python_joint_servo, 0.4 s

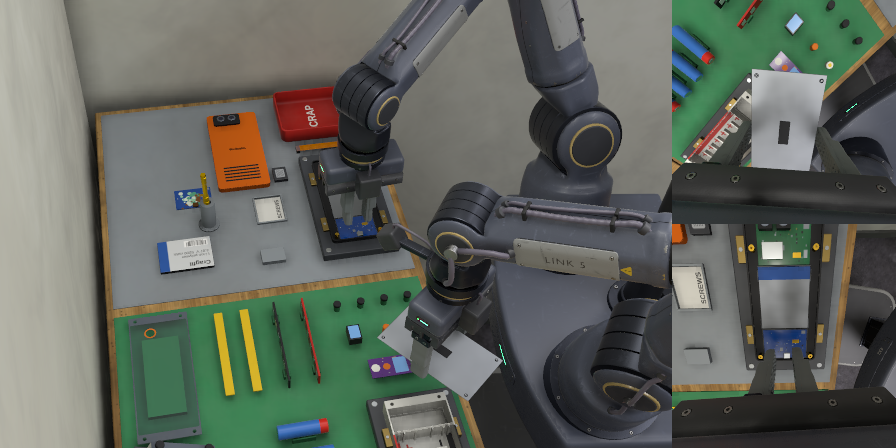R joints -9 23 18 109 -28 62 120, 391 -102 53, 0 0 -100, -97 -23 0, 19. L joints -28 -2 -6 119 -20 72 -14, 311 179 121, 0 0 -100, -68 -73 0, 75. Torso joints 398. Base. Camera 512 827 1069, -7 -67 -74, -100 5 4
right.servo_j([-0.157, 0.401, 0.314, 1.908, -0.497, 1.075, 2.090])
right.gripper.move(0.019)
left.servo_j([-0.481, -0.032, -0.113, 2.071, -0.343, 1.250, -0.245])
left.gripper.move(0.075)
torso.move(0.398)
base.move(0.000, 0.000, 0.000)

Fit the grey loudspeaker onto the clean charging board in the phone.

right.servo_j([0.070, 0.431, 0.418, 1.778, -0.556, 1.154, 1.341])
right.gripper.move(0.036)
left.servo_j([-0.481, -0.032, -0.112, 2.069, -0.343, 1.253, -0.245])
left.gripper.move(0.065)
